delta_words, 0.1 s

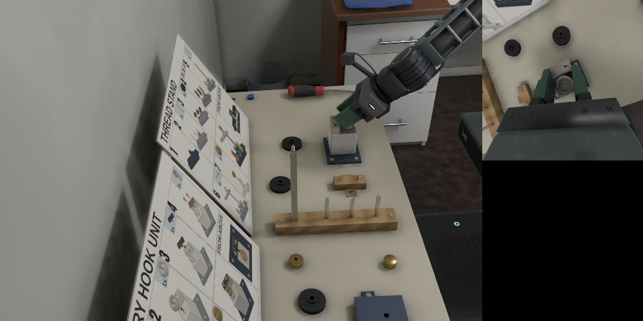R 183 703 997, -68 71 19, 28 1 96, 31. Base. Camera 807, -5 63 77, 100 8 0

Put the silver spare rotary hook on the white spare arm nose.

R right 0 open 15
